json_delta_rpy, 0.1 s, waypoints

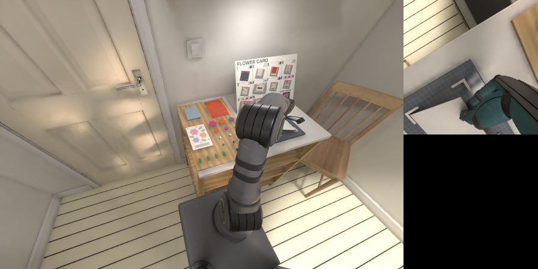R 354 -410 62, 23 -84 -48, 1 50 -87, 0, tips 12 34 104, 15 42 105, 4 43 105. Base. Head -18 50. Camera 13 134 579, 61 -20 -77, -31 -95 0

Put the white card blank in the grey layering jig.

{"arm": {"position": {"x": -1.4, "y": -1.1, "z": -2.8}, "rotation": {"roll": -0.3, "pitch": 0.6, "yaw": -0.5}, "thumb": {"thumb_x": 3.3, "thumb_y": 19.1, "thumb_z": -9.0}, "index": {"index_x": 1.1, "index_y": -12.7, "index_z": -5.1}, "middle": {"middle_x": 0.3, "middle_y": -5.2, "middle_z": -2.5}}, "base": {"forward": 0.2, "left": 0.4, "turn_left": 0.0}, "head": {"pan": 0.1, "tilt": 0.0}}
